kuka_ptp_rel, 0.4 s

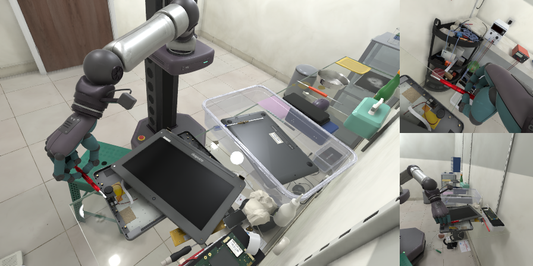R joints 39 65 -45 40 43 39 14, 537 -641 77, 24 -8 -97, 21 -97 13, 0, tips 18 36 106, 19 56 108, 6 45 63, -10 43 57, -22 42 51. Torso joints 583. Camera 878 -664 503, -48 53 -70, 65 75 12

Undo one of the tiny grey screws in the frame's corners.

PTP_REL {A1 -1.12, A2 -4.55, A3 5.28, A4 7.14, A5 -1.38, A6 -8.53, A7 -18.34}
